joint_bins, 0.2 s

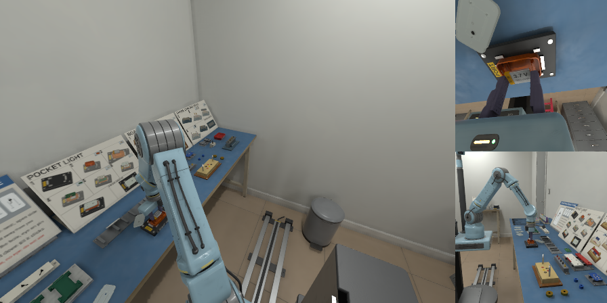R joints 35 36 10 111 -20 39 151, 489 -221 59, 2 0 -100, 1 -100 0, 39. Torso joints 481. Base. Camera -20 104 691, 38 -76 -52, -90 -44 0

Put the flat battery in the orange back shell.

127 132 127 128 131 124 131 103 128 128 128 128
